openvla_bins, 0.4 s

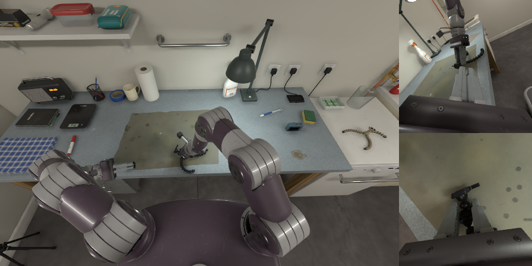R -109 111 928, -49 25 84, 51 -69 51, 26. L -333 158 789, 96 -14 25, 11 99 10, 5. Camera 846, 0 -58 -81

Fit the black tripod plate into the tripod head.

122 124 121 133 122 125 1 128 128 128 128 128 128 0
